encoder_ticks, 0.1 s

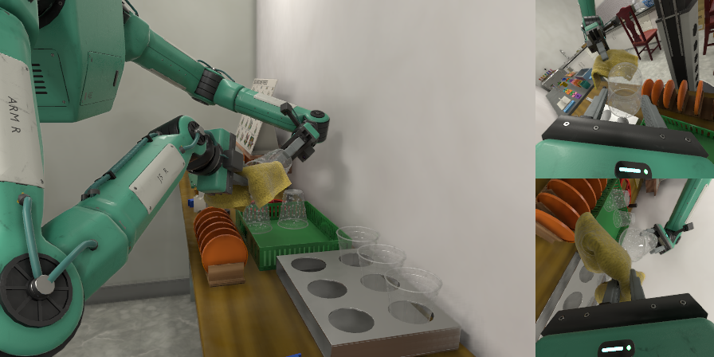R joints 15 39 -62 136 5 -45 108, 390 9 259, 54 72 -43, 10 45 89, 16. L joints 55 48 -76 83 141 -87 33, 486 187 252, -58 -76 -29, -48 61 -64, 59. Torso joints 818. Base. Camera 347 -817 452, 11 97 -23, 99 -11 0
2223,2489,1341,3598,2104,1536,3278,16,2671,2597,1183,2998,3655,1055,2424,59,818,0,0,2048

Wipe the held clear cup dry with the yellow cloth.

2161,2472,1367,3579,2026,1663,3299,9,2634,2578,1198,2964,3734,1022,2406,57,818,0,0,2048
